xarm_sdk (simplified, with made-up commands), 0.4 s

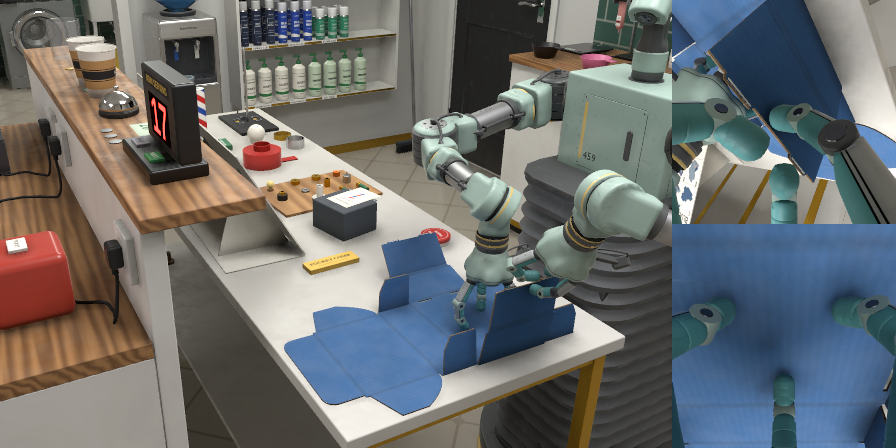R 465 83 797, 1 1 -100, 53 85 1, 73, tips 0 -45 147, 38 22 146, -39 23 147. L 475 216 930, -1 -50 -86, 2 86 -50, 11, tips 0 -3 145, 17 -9 108, -16 -9 108. Base. Camera 1259 971 1531, -43 -80 -42, -88 47 0
right.set_servo_cartesian([465.2, 83.4, 797.4, 179.5, 0.1, 148.2])
right.set_gripper_position(437)
right.move_thumb(0.0, -44.6, 146.6)
right.move_index(38.3, 22.1, 146.4)
right.move_middle(-38.7, 22.6, 146.5)
left.set_servo_cartesian([474.6, 215.9, 930.5, -149.7, -0.2, 178.7])
left.set_gripper_position(66)
left.move_thumb(0.0, -2.7, 144.8)
left.move_index(16.7, -9.4, 108.0)
left.move_middle(-16.2, -9.1, 107.8)
base.move(0.0, 0.0, 0.0)

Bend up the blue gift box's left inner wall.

right.set_servo_cartesian([465.2, 82.6, 784.7, 180.0, 0.0, 148.4])
right.set_gripper_position(485)
right.move_thumb(0.0, -45.5, 146.6)
right.move_index(44.3, 27.9, 148.4)
right.move_middle(-40.6, 25.4, 147.6)
left.set_servo_cartesian([373.8, 230.3, 946.6, -147.3, -1.3, 179.6])
left.set_gripper_position(69)
left.move_thumb(0.0, -2.3, 145.5)
left.move_index(15.7, -9.4, 108.0)
left.move_middle(-16.1, -9.9, 108.5)
base.move(-0.1, 0.1, 0.0)
